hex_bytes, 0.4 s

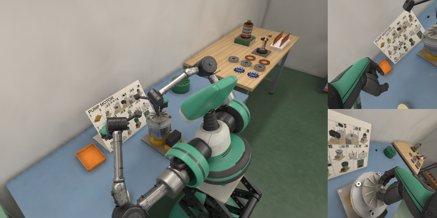R -55 815 891, 0 100 -1, 19 1 98, 23, tips 14 28 124, 24 65 125, 6 65 125, -10 43 56, -22 42 51. L -237 724 610, 1 100 0, 63 -1 -78, 14, tips 15 -27 124, 15 -68 126, 6 -44 74, -10 -40 66, -21 -40 59. Base. Camera 1056, -2 66 75, 100 3 0

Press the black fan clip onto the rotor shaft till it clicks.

7F97F474D800800800B3B7FF7F080080181E80080081F8008027D68347FB7F481B800800800800800800D96800800800800800800800800800800800800800800800800800800
